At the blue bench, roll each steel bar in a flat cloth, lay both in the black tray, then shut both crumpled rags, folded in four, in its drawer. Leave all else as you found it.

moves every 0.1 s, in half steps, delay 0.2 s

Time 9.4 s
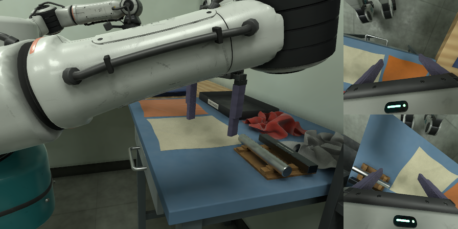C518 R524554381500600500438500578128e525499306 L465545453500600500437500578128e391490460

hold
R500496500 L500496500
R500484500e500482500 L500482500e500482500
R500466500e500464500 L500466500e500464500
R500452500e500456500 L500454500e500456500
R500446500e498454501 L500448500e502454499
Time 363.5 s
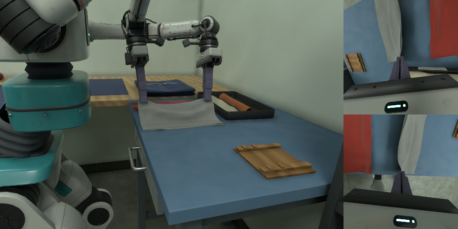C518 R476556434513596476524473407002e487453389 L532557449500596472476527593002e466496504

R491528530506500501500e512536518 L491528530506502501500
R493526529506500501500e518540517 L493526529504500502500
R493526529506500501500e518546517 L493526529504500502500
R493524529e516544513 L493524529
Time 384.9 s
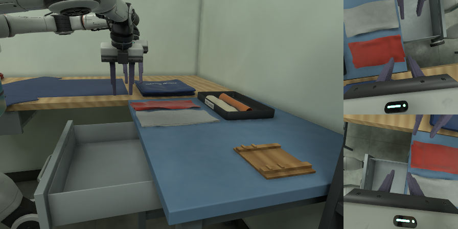C518 R458550449491594532597501526048e456485354 L460548486507597475403500475049e381490509

R528498539 L501504502
R523498530 L501504502
R512498518502500499500
hold
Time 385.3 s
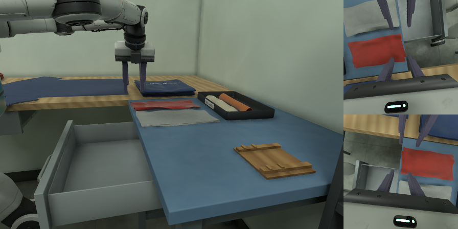C518 R465549458490593535597501526048e453487363 L460549486507597475403501475049e381490509

hold
hold
hold
hold
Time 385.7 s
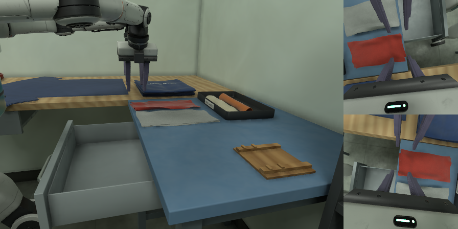C518 R466549460490593536597500526048e453487363 L461549486507597475403500475049e381490509

B505500500
B517500500
B532500501
B542500501
B541500501
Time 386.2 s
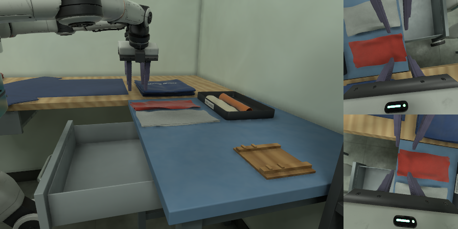C518 R472549462491593536597499526048e459487366 L466549488507597475403501475049e387490511

B530500500
B513500500
hold
L497496499500498500500
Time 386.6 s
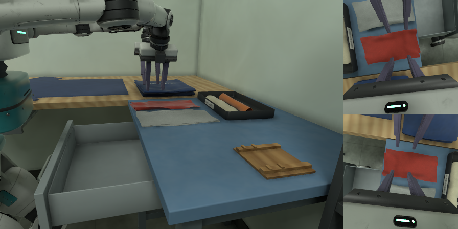C518 R485550468490593536597500526048e472487371 L479550494507597475403500475049e400490516

hold
hold
L500502500
hold
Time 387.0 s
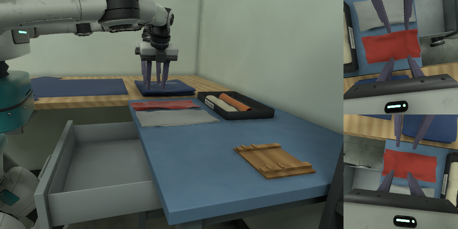C518 R484549467490593536597500526048e471487371 L478549494507597475404500474049e399490516

hold
hold
R508508504 L507508500
R516518506 L516518502
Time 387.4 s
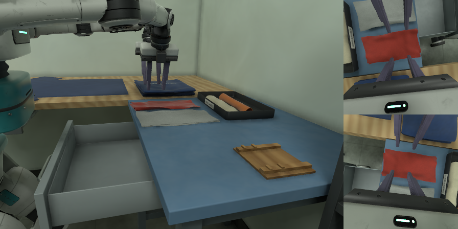C518 R484549467490593536597500526048e471487371 L478549494507597475404500474049e399490516

R523526509 L523526502
R528528510 L527526501
R528530510501500502500 L527528501500502500500
R527532511 L527530501
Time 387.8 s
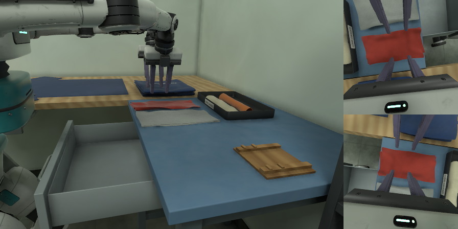C518 R489554469490593536597500526048e470491374 L483554494507597475403500474049e403493513

R524530510 L523530502500500500500
R517528508 L517528500
R512526507 L513526501
R508524504 L510524501
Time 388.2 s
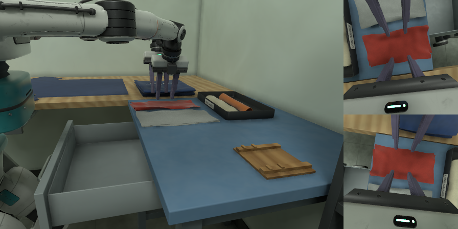C518 R494561471489593536597501526048e467496379 L488561494506596474403499474049e409496509

R507522503 L507526500
R505522504 L506524498
R502520503 L504520499
R503516501 L502516499
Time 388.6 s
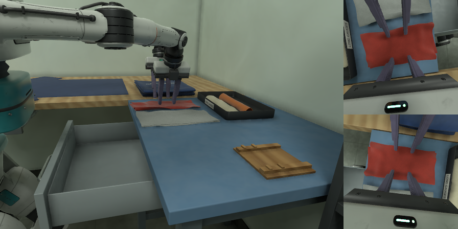C518 R495566472489593536597501526048e466499382 L489566494506597475403499474049e410498507

R503512501 L502512499
R500508500 L502508499
R500506500 L500506500
R500506500 L500506500500500500497
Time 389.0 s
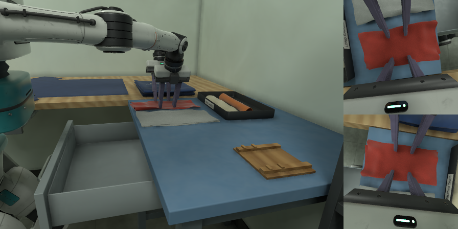C518 R495568472490593536597501526048e465500382 L490569494506597475403499474049e411500506

L500506500
R500504500 L500508500
L500508500500500500496
hold
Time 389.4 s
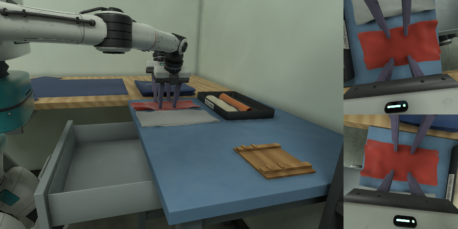C518 R495569472490593536597500526048e465501382 L490569494506597475403500474046e411500506

L498508501501500502503
hold
hold
L498508501498500501500
hold
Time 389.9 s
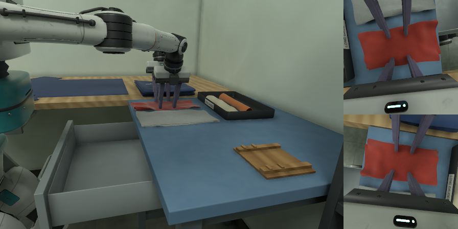C518 R495569472490593536597500526048e465501382 L490569494506597475403500474045e411500506

hold
hold
R500504500498500501495 L500508500500500500495
hold
hold
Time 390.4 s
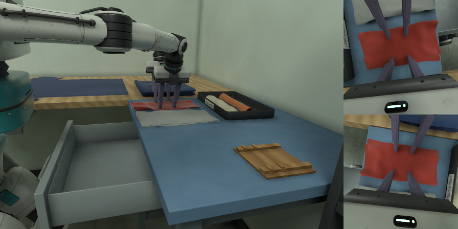C518 R495569472490593536597500526048e465501383 L490569494506597475403500475048e411500506

R500504500500500500500
hold
hold
hold
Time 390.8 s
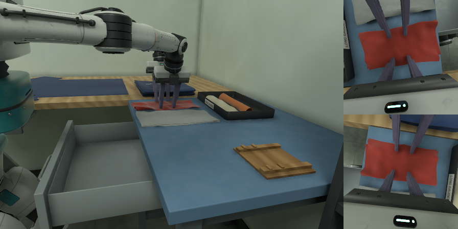C518 R495569472490593536597500526043e465501383 L490569494507597475403500474043e411500506

R500504500500500500495 L498508501501500502495
hold
L500506500500500500495
hold
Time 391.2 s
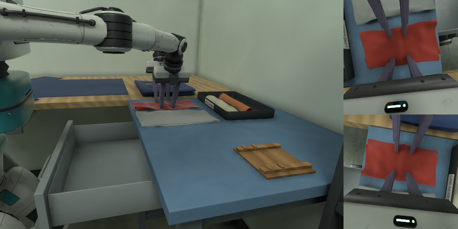C518 R495569472490593536597500526038e466500382 L490569494506597475403500475043e411500506

hold
hold
R500504500498500501495 L498508501499500503495
hold
hold
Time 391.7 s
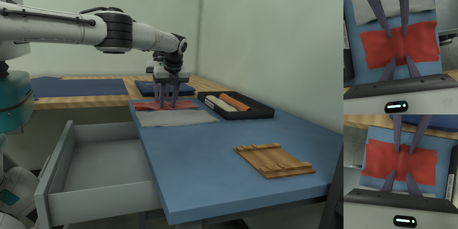C518 R495569472490593536597500526038e465500383 L490569494506597475403500475034e411500506

L498506501500500500500
hold
hold
hold
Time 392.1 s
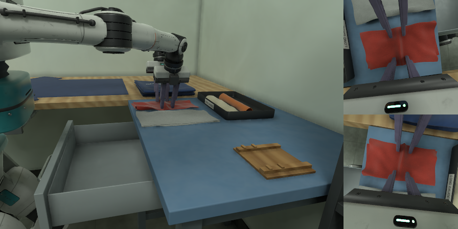C518 R495569472490593536597500526033e465500383 L490569494506597475403500475034e411500506

R500504500500500500495 L500506500500500500494
hold
hold
hold
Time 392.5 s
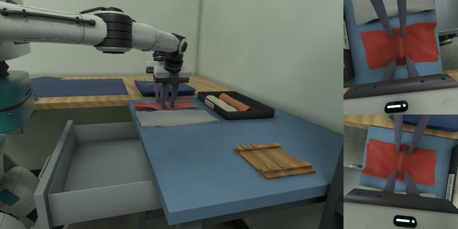C518 R495569472490593536597500526028e465500382 L490569494507597475403500475034e411500507

hold
hold
R500504500501500502495 L498506501499500503496
hold
hold
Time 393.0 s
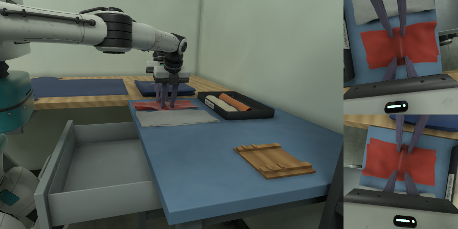C518 R495569472490593536597500526028e466501382 L490569494507597475403500475024e411500506

L498506501500500500500
hold
hold
hold
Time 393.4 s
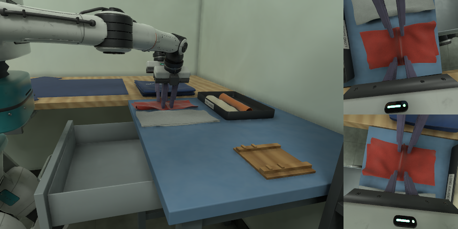C518 R495569472490592537597500526024e466501382 L490569494506597475403500475024e411500506

R500504500498500501495 L500506500500500500494
hold
L498506501
hold
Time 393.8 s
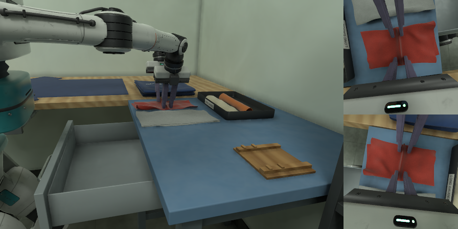C518 R496569472489593536597501526019e465501383 L490569494507596475403500475018e411500507

hold
hold
R500504500500500500494 L498506501501500502495
hold
hold
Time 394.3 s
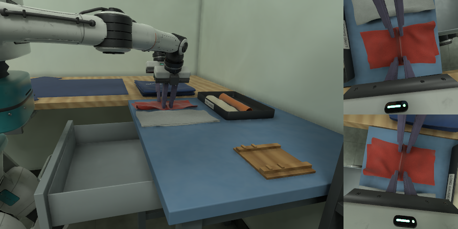C518 R496569472490593536597501526019e465501382 L490569494506597475403500475014e411500507

hold
hold
hold
R500504500500500500496 L500506500498500501496
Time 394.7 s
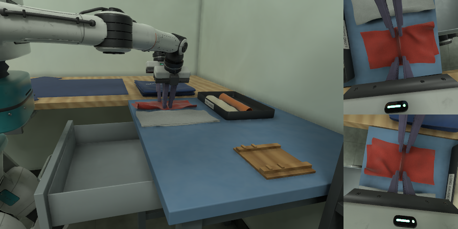C518 R496569472490593536597501526013e465501382 L490569494506597475403500475014e411500506

hold
hold
R500504500498500501500
hold
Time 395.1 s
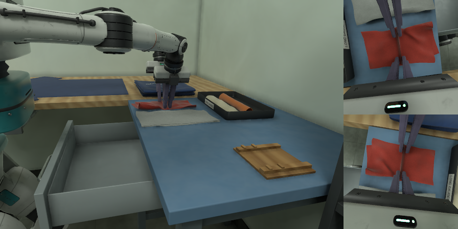C518 R496569472490592537597500526009e466501382 L490569494506596474403500475010e411500506

hold
hold
R500504500500500500497 L498506501501500502497
hold
hold
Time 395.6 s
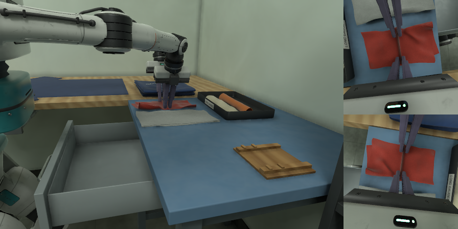C518 R496569472490593536597501526009e465501382 L490569494506596474403500475010e411500506

R500504500498500501505 L498506501500500500500
hold
L500506500500500500503
hold
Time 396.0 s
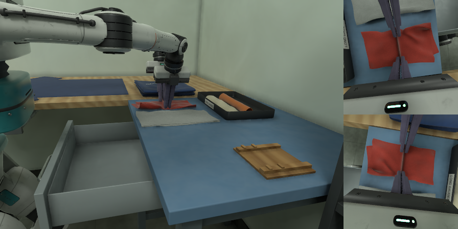C518 R496569472489593536597501526003e465501383 L490569494506597475403500475004e411500506

R500504500500500500495 L500506500500500500495
hold
hold
hold
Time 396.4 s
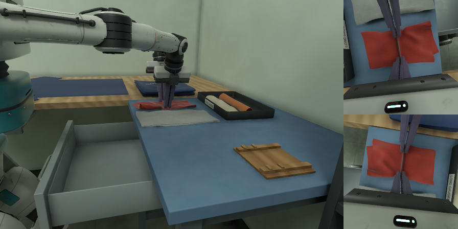C518 R495569472489593536597501526004e465501383 L490569494507597475403500475005e411500507

hold
hold
hold
hold
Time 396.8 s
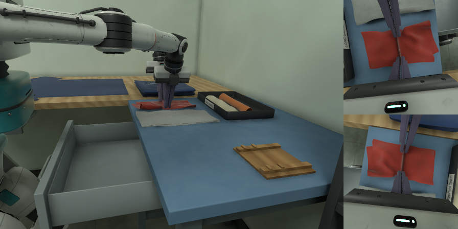C518 R496569472490593536597501526002e465501383 L490569494507597475403500475005e411500507

hold
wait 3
R500504500500500500510 L501506502499500503510
R500504500500500500508 L501504502499500503508
L500504500500500500500
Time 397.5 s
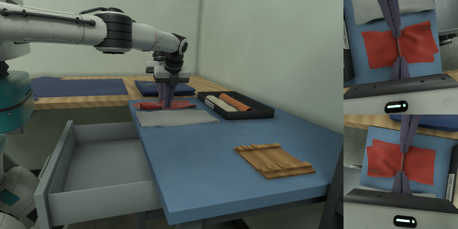C518 R495569472490593536597501526002e465501382 L490569494506597475403499475002e411500506

hold
hold
hold
hold
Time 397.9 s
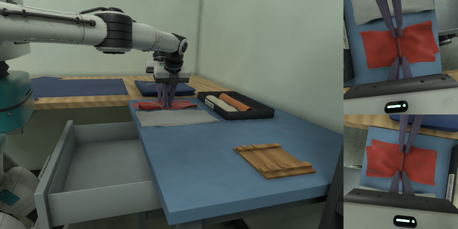C518 R495569472490593536597501526010e465501382 L490569494506597475403500475011e411500506

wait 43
R500504500500500500512 L500504500500500500512
hold
hold
hold
hold
hold
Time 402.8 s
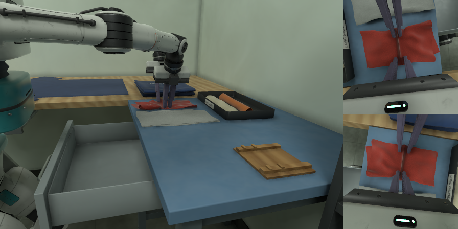C518 R495569472490592537597501526016e466501382 L490569494506597475403500475022e411500506

hold
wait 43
R501504502498500501507 L500504500500500500507
hold
R500504500
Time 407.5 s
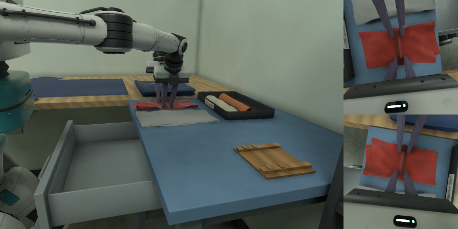C518 R495569472489593536597501526022e465501383 L490569494506597475403500475022e411500507

hold
hold
hold
R502504499500500500507 L498504501499500503507
